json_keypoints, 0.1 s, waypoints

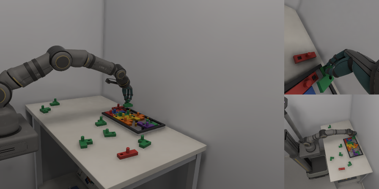R 697 20 77, 7 2 -100, 93 36 7, 6, tips 12 31 105, 20 49 106, 5 50 105. Base. Camera -58 -972 435, 64 73 -25, 76 -64 7
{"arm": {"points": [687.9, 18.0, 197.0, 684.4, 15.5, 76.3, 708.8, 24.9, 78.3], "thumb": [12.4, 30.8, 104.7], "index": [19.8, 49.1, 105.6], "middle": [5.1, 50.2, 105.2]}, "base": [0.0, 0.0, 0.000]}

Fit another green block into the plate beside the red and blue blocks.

{"arm": {"points": [686.1, 19.0, 192.5, 685.6, 16.5, 72.1, 703.9, 24.5, 73.5], "thumb": [13.4, 37.9, 102.6], "index": [19.3, 46.1, 104.9], "middle": [4.8, 47.0, 103.9]}, "base": [0.1, 0.8, 0.000]}
